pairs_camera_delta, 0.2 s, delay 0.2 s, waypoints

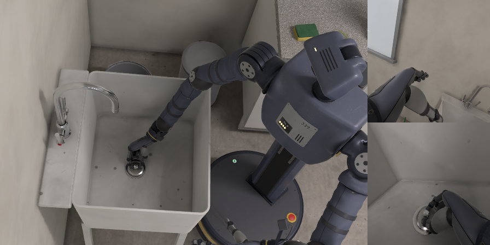R -202 184 2162, -10 95 30, -99 -8 -9, 10, tips 17 30 124, 17 65 125, 6 45 62, -10 43 56, -22 41 51. L 76 295 1364, -66 -36 66, 75 -39 53, 96, tips 15 12 123, 21 -106 124, 4 -106 125, -13 -107 122, -28 -104 102. Camera 2037, 11 -45 -88

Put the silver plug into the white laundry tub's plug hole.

R: position x=+0 y=+0 z=-1 rotation rx=-0.1 ry=-0.1 rz=-0.4 grip=+7 thumb thumb_x=-1 thumb_y=-7 thumb_z=+0 index index_x=-2 index_y=+3 index_z=+0 middle middle_x=+0 middle_y=-1 middle_z=+9 ring ring_x=+0 ring_y=-3 ring_z=+7 little little_x=+1 little_y=-2 little_z=+7 | L: position x=+0 y=+0 z=+0
